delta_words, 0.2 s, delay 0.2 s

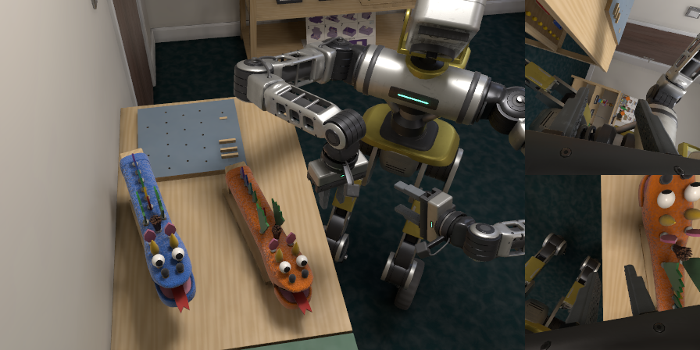R 154 854 667, 0 100 0, -92 0 -39, 30. L 322 904 712, -56 31 77, -17 -95 25, 56. Base. Camera 1107, 0 76 65, 100 -1 0

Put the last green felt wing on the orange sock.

done
